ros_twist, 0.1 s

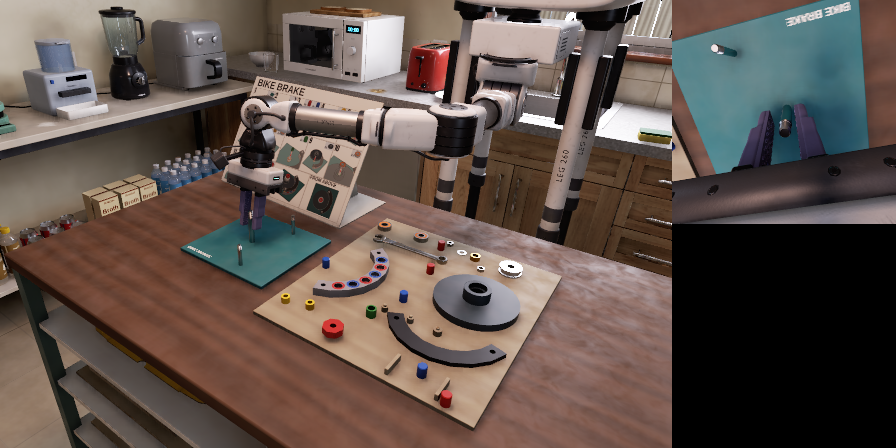R 799 -302 61, 20 0 -98, 0 -100 0, 24. Base. Camera 1441 361 536, -73 -51 -46, -58 81 2

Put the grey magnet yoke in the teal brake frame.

twist: {linear: {x: -0.010, y: 0.011, z: 0.166}, angular: {x: 0.00, y: 0.00, z: 0.00}}
gripper: {position: 0.024}
cmd_vel: {linear: {x: 0.000, y: 0.000}, angular: {z: 0.00}}
